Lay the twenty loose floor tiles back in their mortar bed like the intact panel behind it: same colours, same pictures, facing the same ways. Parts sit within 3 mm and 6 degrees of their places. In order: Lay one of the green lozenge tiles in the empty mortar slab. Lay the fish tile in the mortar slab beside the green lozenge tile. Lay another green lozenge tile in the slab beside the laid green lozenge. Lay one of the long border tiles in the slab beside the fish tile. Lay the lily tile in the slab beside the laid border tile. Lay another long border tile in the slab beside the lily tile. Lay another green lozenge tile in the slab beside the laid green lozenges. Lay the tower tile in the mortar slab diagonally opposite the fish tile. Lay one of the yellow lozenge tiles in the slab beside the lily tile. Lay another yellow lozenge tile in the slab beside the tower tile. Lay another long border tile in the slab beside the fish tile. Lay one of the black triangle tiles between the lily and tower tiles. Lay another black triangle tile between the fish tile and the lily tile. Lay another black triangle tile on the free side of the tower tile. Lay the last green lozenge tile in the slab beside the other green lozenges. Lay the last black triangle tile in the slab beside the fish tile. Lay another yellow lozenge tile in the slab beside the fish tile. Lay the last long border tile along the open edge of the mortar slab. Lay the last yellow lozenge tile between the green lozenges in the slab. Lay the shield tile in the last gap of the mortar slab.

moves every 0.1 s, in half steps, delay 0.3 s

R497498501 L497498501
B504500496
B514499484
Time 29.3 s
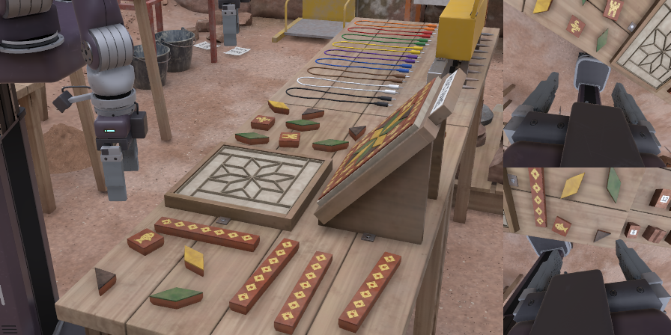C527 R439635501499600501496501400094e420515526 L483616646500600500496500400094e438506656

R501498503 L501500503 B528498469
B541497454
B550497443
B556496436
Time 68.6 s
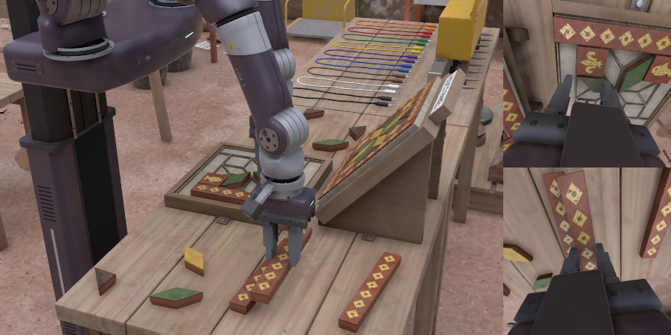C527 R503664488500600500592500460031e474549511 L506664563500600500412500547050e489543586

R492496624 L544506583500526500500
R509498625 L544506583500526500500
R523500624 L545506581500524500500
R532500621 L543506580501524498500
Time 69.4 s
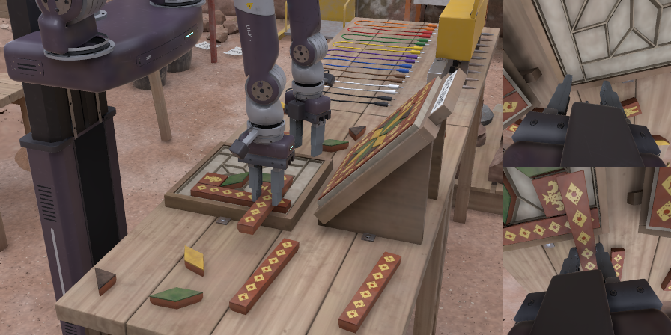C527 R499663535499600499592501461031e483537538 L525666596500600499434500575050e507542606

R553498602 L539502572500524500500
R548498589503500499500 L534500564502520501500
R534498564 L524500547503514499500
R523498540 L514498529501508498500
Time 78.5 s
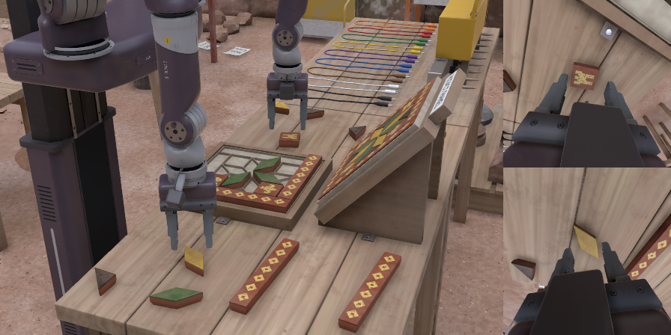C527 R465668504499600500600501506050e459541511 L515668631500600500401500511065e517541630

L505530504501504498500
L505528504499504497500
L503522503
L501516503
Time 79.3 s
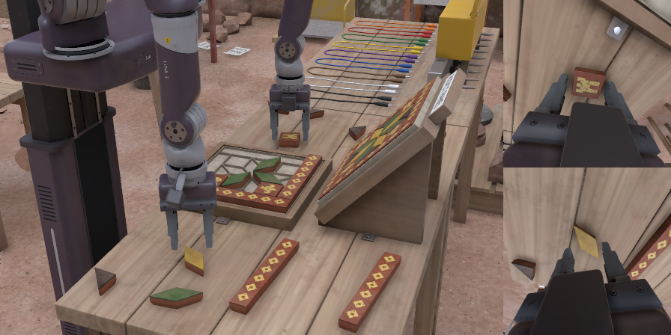C527 R465668504499600500600501506050e459541511 L517676631501600499401501514065e519549631

L497498501500500500490
L497498501500500500490
L498498499500500500490
L500500500
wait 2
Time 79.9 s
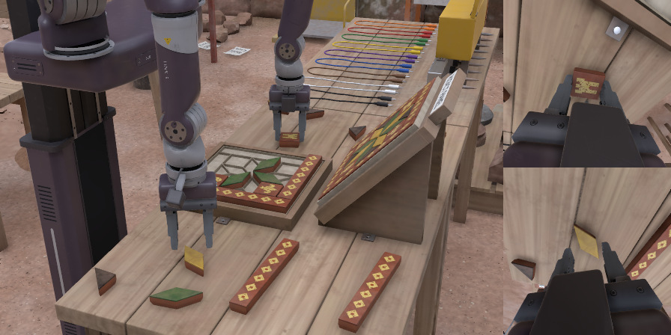C527 R465668504499600500600501506050e459541511 L517676631501600499401501514048e520549631

hold
Le411504515
Le426500511
L497500501
Le402504518
Le402504518
L497494501
L497482501
L499468497500498500500
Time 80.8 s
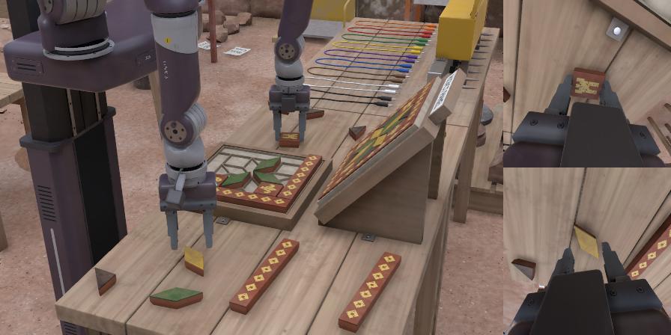C527 R465668504499600500600501506050e459541511 L517676631501600499401501514048e519549631

L498458488500490500500
L497456475500480500500
L498460458500466500500
L496468442500454500500
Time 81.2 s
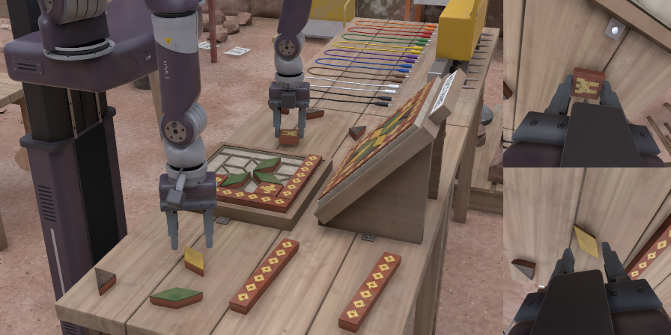C527 R465668504499600500600501506050e459541511 L517673631501600499401501513048e519546631

L493476428500442500500
L495484418500434500500
L495490413500430500500
L493496413499428502500
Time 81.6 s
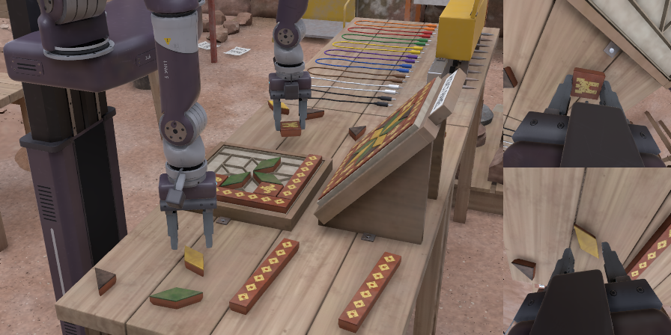C527 R465668504499600500600501506050e459541511 L516665623501600500400501491048e514538623

L494498409499426502500
L499500409498428499500
L498500415498432499500
L499498428500444500500e473508461
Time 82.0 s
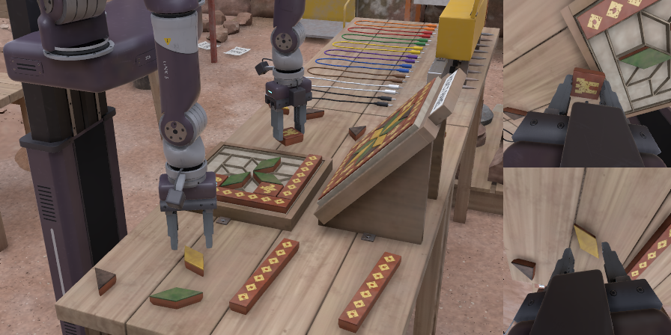C527 R465668504499600500600501506050e459541511 L514663605501600501417501445048e508536608

L500498448500460500500
R498498504 L502496468503476499500
L501498487503488499500
hold
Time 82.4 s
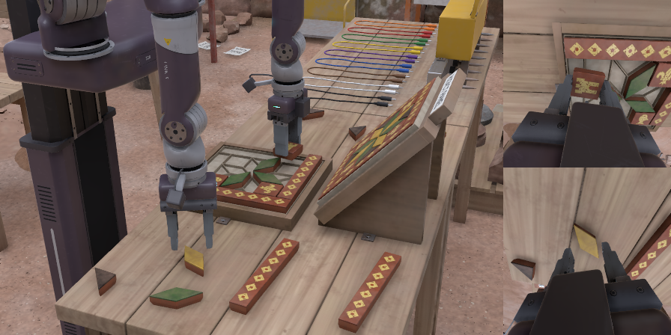C527 R465668504499600500600501506050e459541511 L513663588500600499451500413048e505537595

hold
hold
hold
R498508504 L500506504
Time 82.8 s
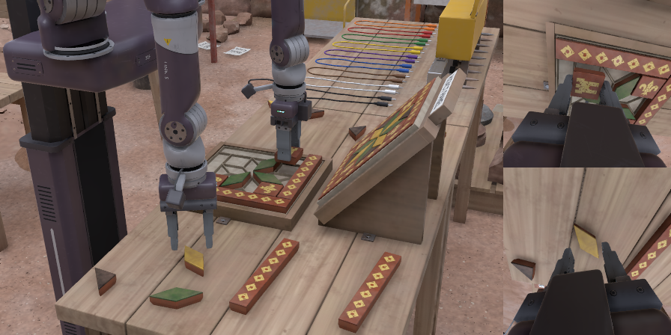C527 R465668504499600500600501506050e459541511 L514663584500600500461500408048e504537593

R500520504 L500514504499500497500
R500526504500498500500 L499524502
R501524503 L500528500
R498520504 L499524502
R499514502500500500500 L498518504
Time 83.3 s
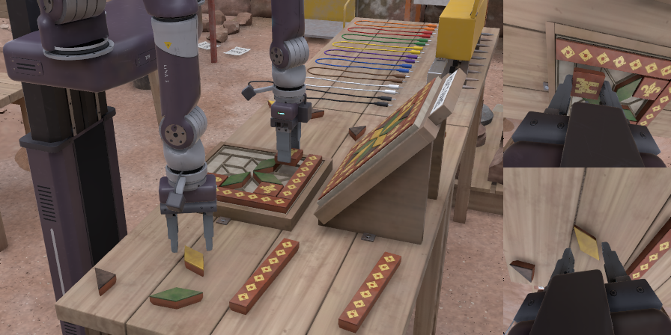C527 R465670505499600500600501506050e459543511 L514665584500600500461500408048e504539592

R499506502
R499502502500500500460 L499502502500500500510
R499500502500500500460 L499500502500500500506
R499498502500500500460
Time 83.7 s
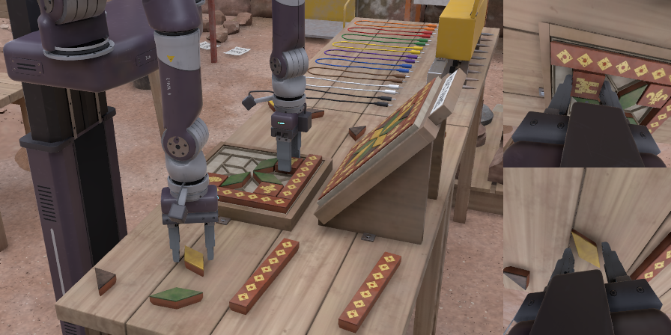C527 R465675505499600501600501507050e459548511 L514670584501600500461500408048e505544592

R499498502500500500490
R499496502498500499490 L498496504
R498484504498500499490 L498486504
R500470506 L500474504
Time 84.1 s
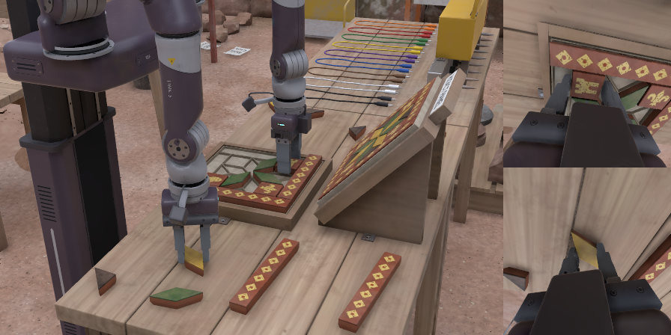C527 R465675505499600501600501507033e460549510 L514671584501600500461500408054e505544592

R504458517500502500500 L507470514
R510456532500506500500 L520474525500500500496
R522458557500512500500 L537482541500502500500
R531464578502516501500 L555490555500504500500
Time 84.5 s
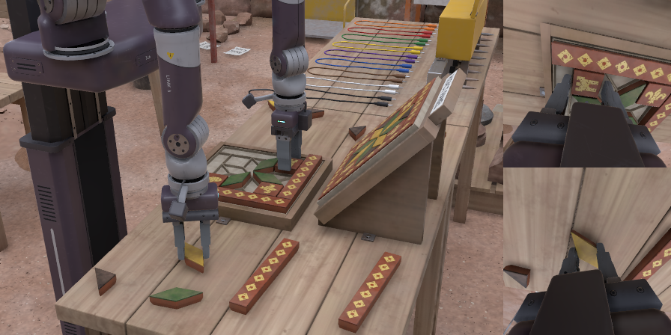C527 R465673505499600500600501507033e459546512 L514668584501600500461500408054e505542592

R538474596502520501500 L574498567500506500500
R543484611500524500500 L589502573500506500500
R545492618500526500500 L597506570500508500500
R546496620501526498500 L604506562500508500500
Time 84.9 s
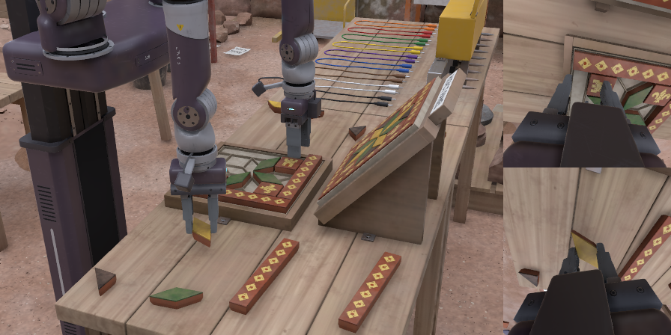C527 R470664514499600500600501499033e463537521 L521664591501600500460500408050e510538599

R544502620503526499500 L609510545501510498500
R543504617503526499500 L613510525501512498500
R538506608503524499500 L604510495501512498500
R533504594500520500500 L587506473501510498500
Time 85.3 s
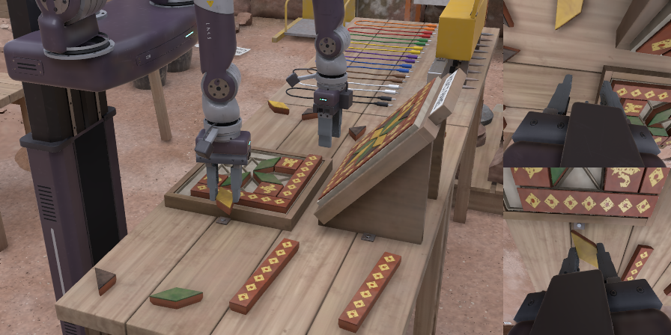C527 R480662537498600499598502481033e469535541 L541665605500600499455500411050e521542614

R526500569500514500500 L558502465
R517498544501510498500 L534500471501504498500
R504500521e495506513 L514498482e500518494
R501500507
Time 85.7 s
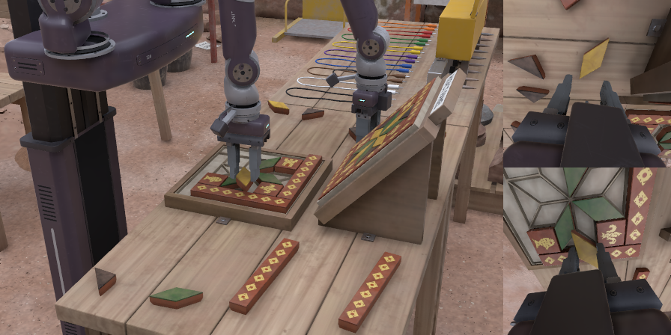C527 R489662558498600499594501465033e476536559 L562668606500600499448500415050e525552619

hold
R498498499
L498498499
hold
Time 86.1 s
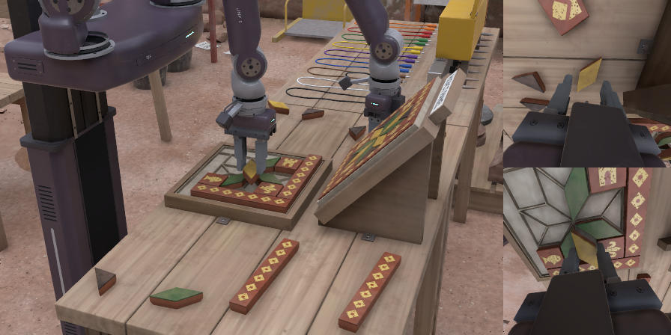C527 R491663564499600500592501461033e476537564 L567668602500600500447500415050e525556617

R496498498
R495498496 L497496497
hold
hold
hold
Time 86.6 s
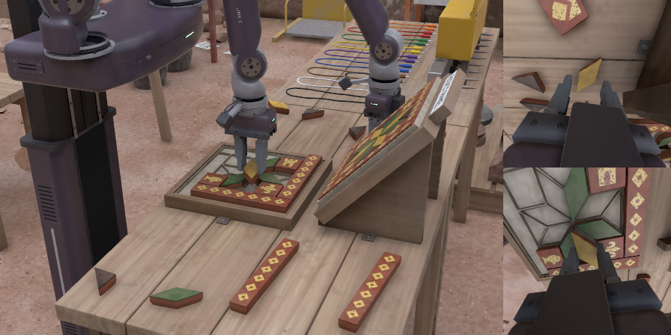C527 R491662564499600500592501461033e476537563 L567668602501600500447500415050e525556617

R499506502 L497510501
R499514502 L497520501
R500520500 L497526501
R498522499 L497522501
R498520499 L497520501
